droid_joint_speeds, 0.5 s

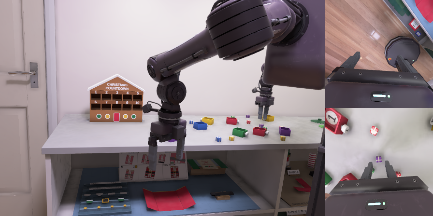R joints 77 91 -104 91 -63 0 -74, 336 -546 65, -1 0 -100, -29 -96 0, 36. L joints -52 74 28 123 -75 -22 110, 270 387 72, 0 0 -100, 0 -100 0, 110. Torso joints 768. Base. Camera -180 930 372, 65 -73 -20, -74 -67 6

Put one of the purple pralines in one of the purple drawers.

[-0.17, -0.12, -0.11, -0.12, 0.30, 0.04, 0.02, 0.84, 0.00, 0.00, 0.00, 0.00, 0.00, 0.00, 0.00, 0.00, 0.000, 0.000, 0.000, 0.000]
